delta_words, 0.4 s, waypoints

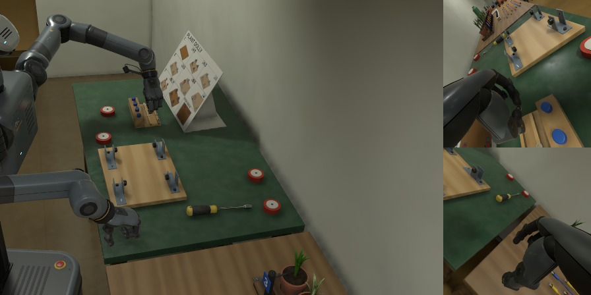R -175 1079 1042, 1 100 0, 86 0 51, 37, tips 17 9 123, 27 83 125, 6 44 75, -13 40 66. L -186 1152 1833, 1 100 1, -44 0 90, 0, tips 17 -33 107, 25 -55 109, 6 -44 65, -13 -42 58. Base. Camera 2022, 5 58 81, 100 -9 0

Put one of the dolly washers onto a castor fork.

R near 1 open 1t500500500i500500500m500500500r500500500 L left 22 up 35 near 76 cw 14 close 1t501495498i500504498m500500501r500500500 B500500500
